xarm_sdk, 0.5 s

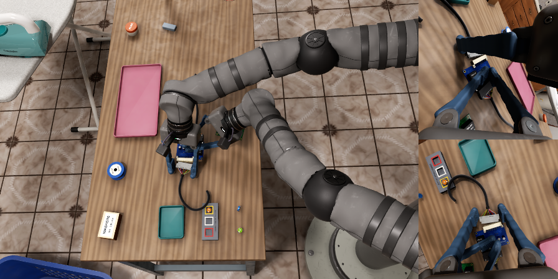R 715 -29 20, 4 41 -91, 100 -8 0, 48. L 712 -103 21, 78 28 -56, 61 -52 59, 0. Camera 484 302 1027, 15 -39 -91, -98 -16 -10
right.set_servo_cartesian([715.4, -28.8, 20.1, 179.8, -24.1, 85.6])
right.set_gripper_position(331)
left.set_servo_cartesian([712.0, -103.2, 21.2, 133.5, -35.3, 80.9])
left.set_gripper_position(0)

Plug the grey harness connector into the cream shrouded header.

right.set_servo_cartesian([706.4, -28.5, 19.3, 179.8, -23.9, 90.8])
right.set_gripper_position(267)
left.set_servo_cartesian([698.1, -104.0, 15.7, 134.7, -35.2, 80.4])
